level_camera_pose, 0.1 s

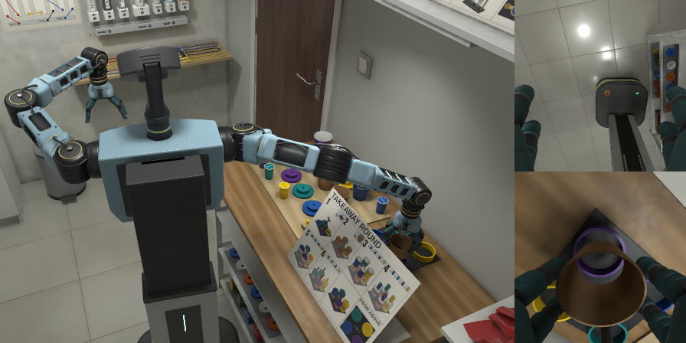R 488 1096 1056, 0 100 1, -90 0 43, 59, tips 19 -36 131, 19 39 131, -19 38 131, -19 -38 131. L -540 877 1472, 0 100 0, 97 0 23, 112, tips 19 66 131, 19 -66 131, -19 -66 131, -19 66 131. Base. Camera 1207, 1 61 79, 100 -2 0
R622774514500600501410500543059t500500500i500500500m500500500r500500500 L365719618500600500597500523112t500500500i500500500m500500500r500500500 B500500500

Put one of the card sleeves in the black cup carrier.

R622783514500600500410500543044t500503500i500497500m500497500r500502500
